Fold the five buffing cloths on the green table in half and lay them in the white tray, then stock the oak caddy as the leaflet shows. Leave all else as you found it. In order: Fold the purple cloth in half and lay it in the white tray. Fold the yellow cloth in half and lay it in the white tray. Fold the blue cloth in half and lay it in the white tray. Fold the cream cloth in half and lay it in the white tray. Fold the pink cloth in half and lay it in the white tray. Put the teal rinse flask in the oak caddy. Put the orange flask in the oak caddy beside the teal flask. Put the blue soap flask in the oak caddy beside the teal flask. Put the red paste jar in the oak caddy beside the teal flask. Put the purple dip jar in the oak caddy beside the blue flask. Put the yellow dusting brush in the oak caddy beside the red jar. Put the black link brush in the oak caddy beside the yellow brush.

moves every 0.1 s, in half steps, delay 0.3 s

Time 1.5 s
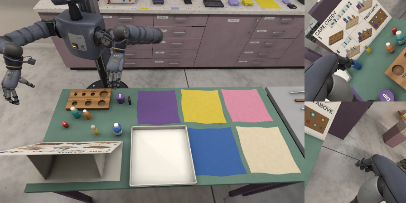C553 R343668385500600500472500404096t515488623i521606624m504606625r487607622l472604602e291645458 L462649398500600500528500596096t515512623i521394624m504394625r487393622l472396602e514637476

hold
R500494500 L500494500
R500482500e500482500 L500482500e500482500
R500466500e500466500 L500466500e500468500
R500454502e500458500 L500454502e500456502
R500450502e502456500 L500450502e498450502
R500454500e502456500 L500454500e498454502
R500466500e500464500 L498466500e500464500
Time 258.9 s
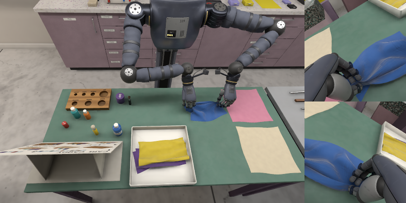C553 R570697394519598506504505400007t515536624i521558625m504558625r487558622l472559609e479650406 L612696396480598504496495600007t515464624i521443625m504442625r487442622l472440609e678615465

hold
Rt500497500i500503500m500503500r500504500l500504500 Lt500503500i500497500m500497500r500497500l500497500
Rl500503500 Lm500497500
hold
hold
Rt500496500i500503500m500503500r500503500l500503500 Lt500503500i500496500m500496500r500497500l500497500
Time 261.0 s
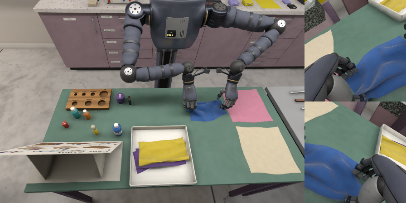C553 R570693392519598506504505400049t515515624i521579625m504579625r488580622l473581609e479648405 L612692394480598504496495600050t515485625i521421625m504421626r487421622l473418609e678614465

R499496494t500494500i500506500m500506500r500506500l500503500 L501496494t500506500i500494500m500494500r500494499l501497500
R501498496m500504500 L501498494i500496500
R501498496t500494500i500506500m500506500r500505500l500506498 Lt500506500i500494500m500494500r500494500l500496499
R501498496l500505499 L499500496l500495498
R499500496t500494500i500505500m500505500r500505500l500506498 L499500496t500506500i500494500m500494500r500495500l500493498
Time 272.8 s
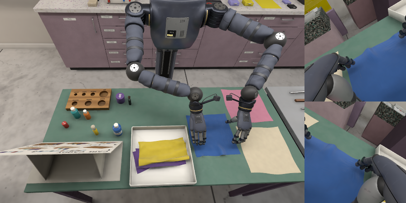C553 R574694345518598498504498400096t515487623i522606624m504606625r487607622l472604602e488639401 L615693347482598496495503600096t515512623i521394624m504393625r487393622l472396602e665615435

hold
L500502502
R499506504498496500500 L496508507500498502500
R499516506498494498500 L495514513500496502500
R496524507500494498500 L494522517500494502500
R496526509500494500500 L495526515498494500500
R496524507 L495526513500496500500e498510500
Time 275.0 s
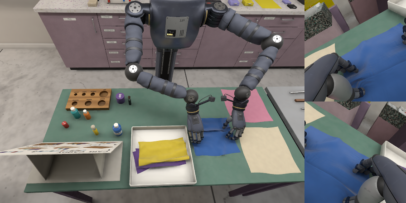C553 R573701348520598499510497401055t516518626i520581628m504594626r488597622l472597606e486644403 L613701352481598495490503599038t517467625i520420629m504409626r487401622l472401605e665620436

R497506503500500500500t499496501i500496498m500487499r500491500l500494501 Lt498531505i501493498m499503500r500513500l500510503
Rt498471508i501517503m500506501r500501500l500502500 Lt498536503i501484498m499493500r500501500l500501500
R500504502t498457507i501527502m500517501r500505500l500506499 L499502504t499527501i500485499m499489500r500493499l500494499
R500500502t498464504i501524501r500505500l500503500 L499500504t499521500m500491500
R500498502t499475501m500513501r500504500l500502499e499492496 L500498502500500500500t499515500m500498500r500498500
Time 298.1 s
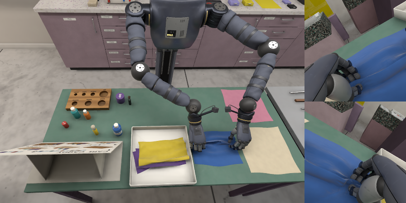C553 R573701331519598492505491401008t516540622i521562624m504564624r487564622l473563610e494640401 L614701333481598490496509599009t516462623i521439625m504436625r487437622l473438609e657621426

Rt503524487i499484494r500496500 Lt503476487i499515494m501507498
Rt504524486m500493497r500495500l500498500 Lt503474485i499517493m500506498r500505500l500502500
Rt504525486i500482493m500493497 Lt503473485i499518493m500506498
Rm500492497r501492497l500498500 Lm500506498l500502500
Rr501491497 Lt504473484i499519492m500507497r501507497
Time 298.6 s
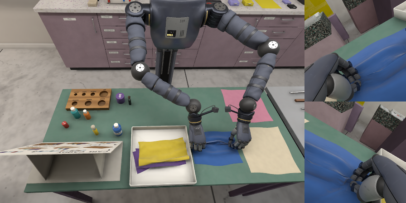C553 R573701332519598492505491401000t516546621i520561624m505561624r487563623l473562610e494640401 L614701334481598490496509599000t516456621i521441624m505442623r487440622l473440609e657621426

Rt503525485i499480492 Lt504473484i500521491r501507497l500502500
hold
Li501521492
Rl500499500
Rt503526485 Lr500501500
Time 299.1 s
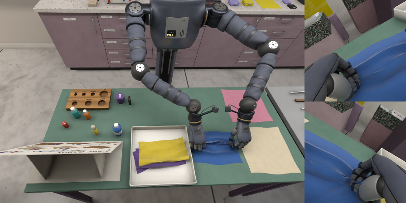C553 R573701332519598492505491401000t517547621i522561625m504560624r488557621l473560610e494640401 L614701334481598490496509599000t516454621i518440625m503444623r488447620l472443609e657621426

Rm500491497 Lt504473484m501506497
hold
Lr500501500
Rr500497499 Lm501507497
Li502522491
L498504500r500501500l500501500
R500500500r500497499 L498500500
R500496500 L500496500t504473484
R500490500 L500490498r500501500e500488498
R500484500m501491496 L500484500e501484496
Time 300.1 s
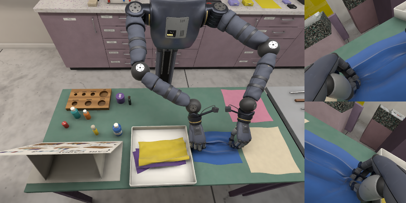C553 R573701332520598492504491400000t517547621i523561625m504560624r488555621l473559610e494640401 L614701334481598490496509600000t516454621i516441625m504445623r488450620l472444609e657621426

R500480500r500498500l499499500 L498480500
R498478500 L500478502
R500474500 L500474500r500499500
R500474500r500501500 L500476500
R500476500 L500474500
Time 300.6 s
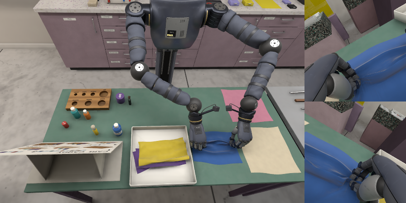C553 R573699332520598493504492400000t517547621i523561625m504560625r488553620l473559610e494639401 L614699334481598491496509600000t516453621i516440625m504445623r488451620l472445609e657619426

R500478500 L500476500r500501500
R500478500i497479492r500498499 L500480500
R500482500 L500484500
R500488500 L500486500r500499500
R500492500t504527484r501498500 L500492500r500499501
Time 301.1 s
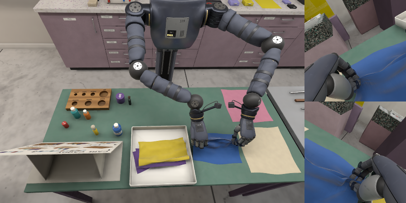C553 R573692332520598493504492400000t517547621i523561625m504560625r488554621l472558610e492636400 L614692334481598491496509600000t516453621i516440625m504445623r488450620l472445609e659615427

hold
Lr500501500
Rr500501500 Lr500499500
hold
L498498502
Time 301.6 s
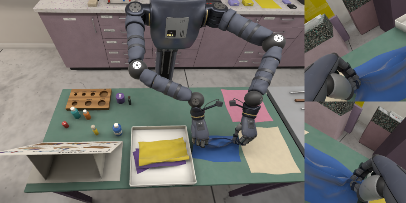C553 R573689332520598493504492400000t516547621i519562625m504560624r488552620l472558610e492635399 L614689334481598491496509600000t516453621i516440625m504445623r488450620l472445609e659614428

R500496502r500498499 L498494502r500501500
R500490502 L500490502r500502499
R500480502 L502482502
R499472506502500500500 L501472504502500500500r500499500
R498464510e492478492 L498462510r500499500
R495458513502500500500e483474492 L497458514502500500500
R491456521 L495454521502500500500r500502500
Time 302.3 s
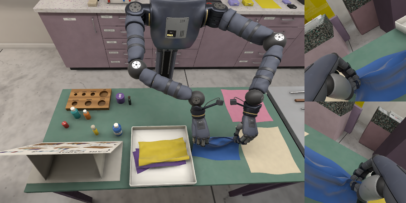C553 R573686332520598493504492400000t516547621i519562625m504560624r488551620l472558610e491634399 L614686334481598491496509600000t516453621i516440625m504445623r488451620l472445609e660613428

R487456530502500500500 L491456531504500499500
R481458539 L484458537r500501500e514472521
R477460542502500500500 L477462542r500497501
R471468541 L472468543r500496501
R469478540504500501500 L469478540502500500500r500498501
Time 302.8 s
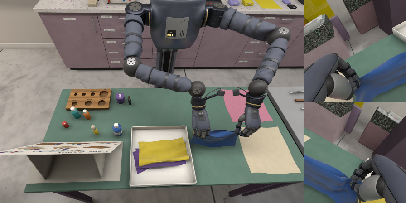C553 R571675338519598494504493400000t516547621i519562625m504560624r488551619l472558610e486629397 L613674340481598493495506600000t516453621i516440625m504445623r488452620l472445609e663608432

R465486537 L466484535r500502499
R462490533e456494505 L462490533502502500500
R458494534e451494508 L460492534502502500500r500501499
R455494535e451496510 L455492535502500500500
R453494537502500500500 L451494536502500500500
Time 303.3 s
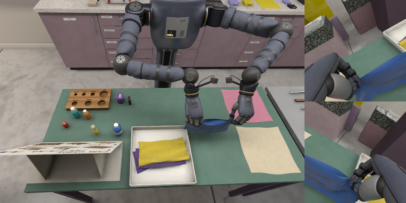C553 R562668349519598496504495400000t516547621i519562625m504560624r488551619l472558610e475627397 L604667351481598494495506600000t516453621i516440625m504445623r488450620l472445609e666604436

R452494534 L449494536r500501500
R450496532 L450496534502500500500
R448496532502500498500 L448498532e482494478
R447496529 L445496529r500499501
R445498527502500500500 L445496527r500498501
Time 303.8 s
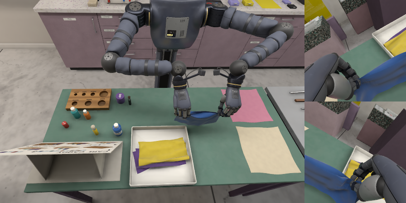C553 R550666358519598496504495400000t516547621i519562625m504560624r488551619l472558610e461626400 L592665361481598495496504600000t516453621i516440625m504445623r488451620l472445609e665604435

R446500523e447490525 L446498523
R447500519 L447500519
R447500517 L447500517
R445500517 L445500517
R446500515 L444500514e461496465
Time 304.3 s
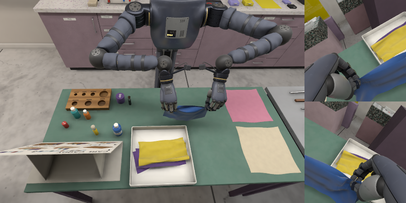C553 R535665366520598497504496400000t516547621i519562625m504560624r488551619l472558610e446625407 L577665368481598495496504600000t516453621i516440625m504445623r488449621l472445609e659603428

R446500513 L444500514
R445500510e452486541 L444500512
R445500510 L445502510
R443502510 L443502508
R443504508 L443504508
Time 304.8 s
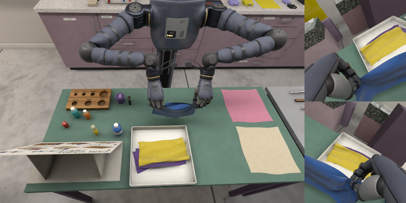C553 R520665370520598497504496400000t516547621i519562625m504560624r488551619l472558610e432625416 L562665372481598495496504600000t516453621i516440625m504445623r488449621l472445609e649603418

R446504505 L446502505
R450502503 L450502503
R459502501 L461502502e463496482
R469502501 L469502501e466498486
R479502502 L479502502
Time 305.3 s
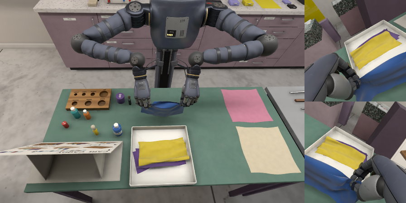C553 R504666372520598497504496400000t516547621i519562625m504560624r488551619l472558610e420621429 L546666374481598496496504600000t516453621i516440625m504445623r488449621l472445609e635605409

R488500499 L488502499
hold
R500500500
hold
hold
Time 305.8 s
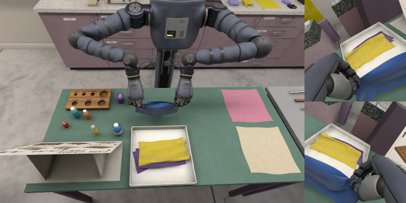C553 R498666372520598497504496400000t516547621i519562625m504560624r488551619l472558610e415620436 L540666374481598496496504600000t516453621i516440625m504445623r488449621l472445609e628605406

hold
hold
hold
hold
hold
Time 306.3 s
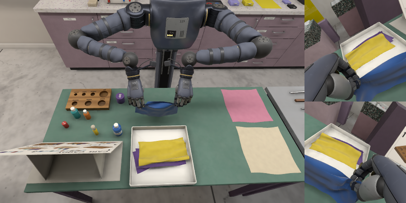C553 R498667372520598497504496400000t516547621i519562625m504560624r488551619l472558610e415620436 L540666374481598496496504600000t516453621i516440625m504445623r488449621l472445609e628605406

R500506500 L500504502
R500512500e500496500 L500512502
R500524502 L500524500
R500532500498500500500 L500532500498500500500
R500536500 L500536500
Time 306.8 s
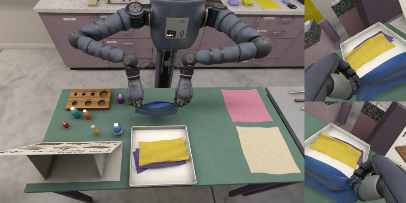C553 R498667372519598497504496400000t516547621i519562625m504560624r488551619l472558610e415620436 L540667374481598495496504600000t516453621i516440625m504445623r488449621l472445609e628605406

R501534496496500501500 L501534496496500499500
R501532486 L501532486
R502528474496500499500 L502530474496500501500
R500524461496500499500 L502524462496500501500e496510499
R502522455496500499500 L504520456e492506498
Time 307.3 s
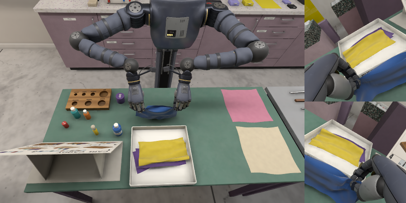C553 R498676371519598495504494400000t516547621i519562625m504560624r488551619l472558610e415622436 L540676373482598493496506600000t516453621i516440625m504445623r488449621l472445609e627610405

R502516455 L502516453498500500500e492508498
R501512457498500502500 L501514457496500499500e494508499
R501510457496500501500 L503510458e492506498
R503508458 L503506458498500502500e491500496
R501506457e517508479 L501506457498500502500
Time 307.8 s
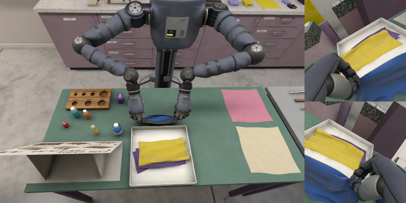C553 R498682360520598493504492400000t516547621i519562625m504560624r488551619l472558610e419626432 L540682362482598491496508600000t516453621i516440625m504445623r488449621l472445609e625614405

R502504455e517500479 L502504455
R502504455498500500500e519498478 L504504456
R503508458 L503508458
R503504458 L503506458
R501504459 L501506459498500500500
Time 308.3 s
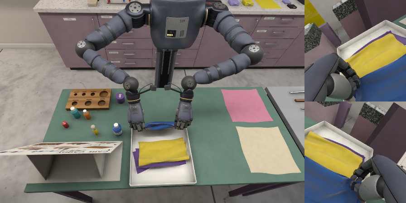C553 R499684348520598491504490401000t516547621i519562625m504560624r488551619l472558610e424627426 L541684350481598490496510599000t516453621i516440625m504445623r488449621l472445609e623614404

R501506459 L501506459
R501506459 L503506460
R502506462 L502506462
R504506464 L502506464
R501508467 L503508468
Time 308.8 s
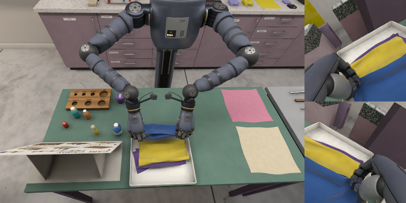C553 R499686336520598491505490401000t516547621i519562625m504560624r488551619l472558610e429629420 L541686338482598489496510599000t516453621i516440625m504445623r488449621l472445609e619616403

R501510469 L501508469
R500510471 L502510472
R500510473e518498485 L502512474e480504498
R501512476 L501512476
R501512476 L501510476
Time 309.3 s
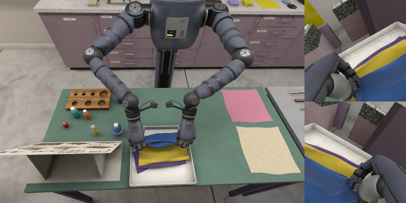C553 R500688327520598491505490401000t516547621i519562625m504560624r488551619l472558610e435630415 L542688329481598489496510599000t516453621i516440625m504445623r488449621l472445609e614618402

R503514478 L501512478
R500514480 L502514480
R500514482 L502514482
R501514486 L500514484
R501514488 L501514486
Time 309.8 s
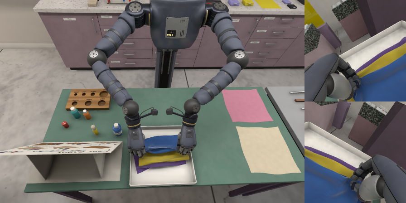C553 R500692320520598491505490401000t516547621i519562625m504560624r488551619l472558610e441631412 L542691322482598489496510599000t516453621i516440625m504445623r488449621l472445609e609621402

R500512490 L500512490
R499508494 L501508494
R501506496 L500504498
L500502498
hold
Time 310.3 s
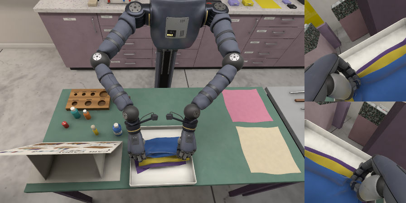C553 R500696316520598491505490401000t516547621i519562625m504560624r488551619l472558610e445632410 L542695318481598489496510599000t516453621i516440625m504445623r488449621l472445609e604624402

hold
hold
R498498500498500500500t504526485r500501500 L500498502498500500500t504473485
R498498502496500499500t502518491i501483494m500494497r500503501l500501500 L502498502496500501500t502482491i504518494m501504499r500498500l500498500
R499498504494500501500t500500499i501493498m500498500r499508502l500504500 L502498502496500501500t500500499i504508498m500498501r500492501l500494500
R501498504t499486503i501500500m500503501r499511502l500507500 L501500504496500499500t498513503i503501500m500495502r500491501l500493500
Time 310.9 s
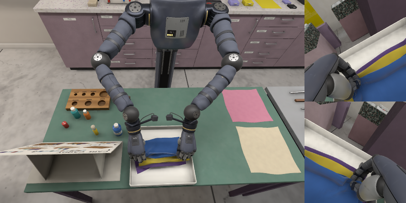C553 R500696316520598491504490401000t516547621i519562625m504560624r488551619l472558610e445633409 L542696318481598489496510599000t516453621i516440625m504445623r488449621l472445609e604625402

R501500504496500499500t498481503i500504500m500506501r500510501l500507500 L501500506496500499500t497519503i501494500m500489502r500488501l500491500
R499502506496500499500i500504500m500504500 L501500506496500501500t497515503i501495500m500495501r500495500l500496500
R501500506496500499500t500489501i500507500m500506500r500507500l500506500 L499502506494500501500t499512501i501491500m500492500r500492500l500492500
R501500506494500499500t500496500i500504500m500503500r500504500l500504500 L499500506t500503500i500497500m500498500r500497500l500496500
R501500506t500495500i500506500m500506500r500506500l500507500 L501500506496500499500t500506500i500493500m500493500r500492500l500492500
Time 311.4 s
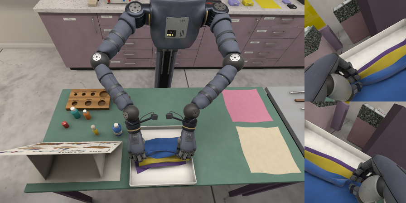C553 R500696316520597487505486401011t515536623i521561625m504562625r487562622l472564610e444634411 L542695318482597485496514599008t516464623i520441625m504440625r488440622l472438609e606625402

R501498506496500501500l500504500 L501498504496500499500t500502500i500497500m500497500r500497500l500497500
R499498506t500494500i500506500m500506500r500506500l500506500 L501498506t500507500i500493500m500493500r500493500l500493500
R499500506 Lt500503500i500497500m500497500r500497500l500497500e502492498
R499498504t500494500i500506500m500506500r500506500l500506500 L499498504t500507500i500494500m500493500r500493500l500493500
R499498504m500504500 L499498506t500503500i500497500m500497500r500497500l500497500
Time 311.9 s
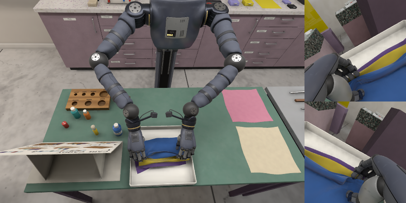C553 R500696318520596483504481402031t515524624i521569625m504570625r488570622l472572610e442635413 L542695320482596481496519598030t515476624i521431625m504431625r488430622l472428609e608625403

R501498506t500495500i500505500m500505500r500505500l500505500 L501498506t500506500i500494500m500494500r500494500l500494500
R501498506 L499498506
R501498504
hold
hold
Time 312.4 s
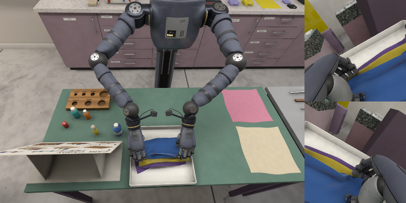C553 R500696319520596482504481402045t515517624i521577625m504577625r488577622l472580610e440635414 L542695321482596481496519598043t514482624i521424625m504424625r488423622l472421609e609624403

hold
hold
hold
hold
R501500496t500496500i500503500m500503500r500504500l500503500 L498500498t501504500i500497500m500497500r500497500l501497500
